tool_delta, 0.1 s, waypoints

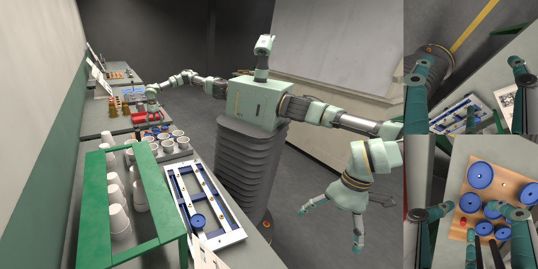R -340 616 1261, 1 100 0, 24 0 -97, 70, tips 0 -43 146, 37 21 147, -37 22 147. L 400 487 354, 0 100 0, 18 0 -98, 142, tips 0 82 147, 71 -41 147, -71 -41 147. Base. Camera 708, 1 49 87, 100 -2 0

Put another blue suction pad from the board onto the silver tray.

R499495512501499500501t500500500i500500500m499500500 L500501500501500500500m500500500 B501500500
